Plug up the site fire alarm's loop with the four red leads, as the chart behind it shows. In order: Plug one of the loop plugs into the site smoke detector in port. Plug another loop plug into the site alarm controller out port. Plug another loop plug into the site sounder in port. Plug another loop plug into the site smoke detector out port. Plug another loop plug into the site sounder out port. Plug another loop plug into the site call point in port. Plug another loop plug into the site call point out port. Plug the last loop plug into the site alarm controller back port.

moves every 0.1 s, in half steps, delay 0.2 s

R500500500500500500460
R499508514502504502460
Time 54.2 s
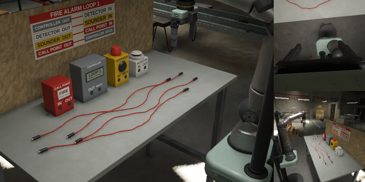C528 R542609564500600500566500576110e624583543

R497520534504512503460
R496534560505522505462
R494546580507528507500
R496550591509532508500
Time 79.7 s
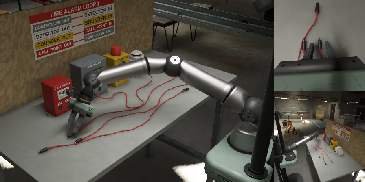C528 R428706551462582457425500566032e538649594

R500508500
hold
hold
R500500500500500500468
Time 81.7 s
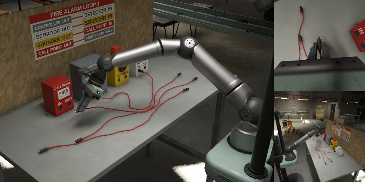C528 R439687572448582474455500589012e559623602

R550500594500534500500e557460510
R552500594500534500500e556464507
R552500594500534498500
R553500592500534498500
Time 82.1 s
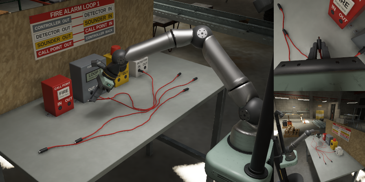C528 R450687593444582489480500598012e572614604

R552500594500534500500
R552500594500536500500
R553500592500536500500
R555500593500534500500
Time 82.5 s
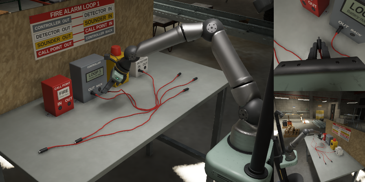C528 R464687616443582506510500599012e581607601

R554500595500534498500
R552502594500536498500
R550508594502536500500e511494496
R548520593502534500500e504502503
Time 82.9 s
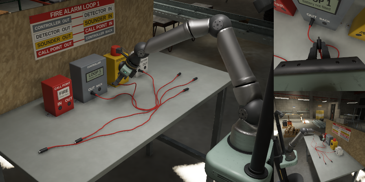C528 R474687634446582519533500594012e586603599

R537538591500534500500e483510505
R523554578500534500500e464518505
R507556555500526500500e457520501
R498546530502516500500e460520498
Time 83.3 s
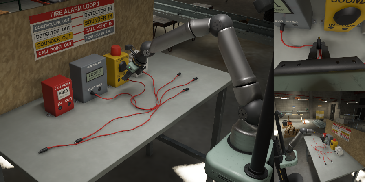C528 R484695656454582534559501580012e583605600

R496526511502508500500
R498508502
hold
hold
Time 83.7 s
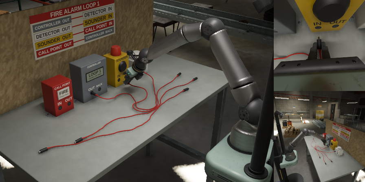C528 R484701660456582538565500576012e578607600

hold
R488502510
R478502520
R478502520
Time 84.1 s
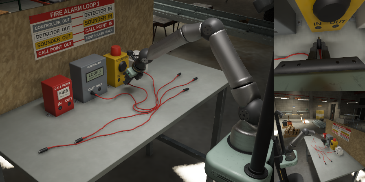C528 R484701660456582538565500576012e577608601

R483498515
R485498511
R487498512
R487500512
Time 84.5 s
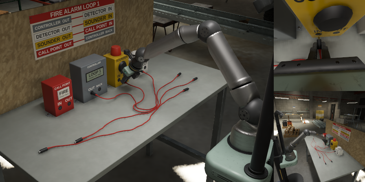C528 R479701665456582538565500576012e575612604

R485500513
R485500513
R483500515
hold
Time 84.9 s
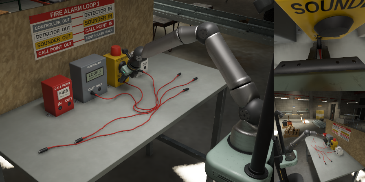C528 R477701666457582537565500576012e574614605

hold
R495500503
R502500498
hold
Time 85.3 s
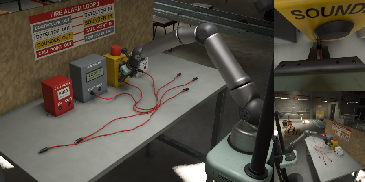C528 R477701667457583537565500576012e574614605

R502500498
hold
hold
R502500498500500500520
hold
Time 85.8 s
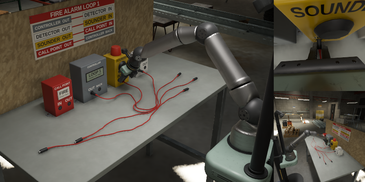C528 R477701667456582538565500576012e574614605

hold
hold
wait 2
R513482495500502500500
R528466491500506500500
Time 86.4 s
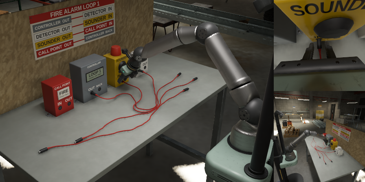C528 R477701666456582538565500576032e574613605

R547458497500518500500
R560462508498528498500
R566466515500534500500
R571476525500536500500
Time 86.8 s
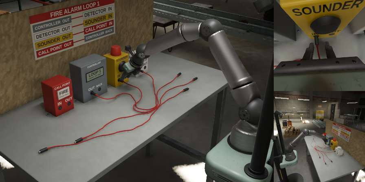C528 R485694666460582542572500569032e578606598

R571484531500534498500
R571486535500534498500e513486486
R570490537500536500500
R570494539500536500500
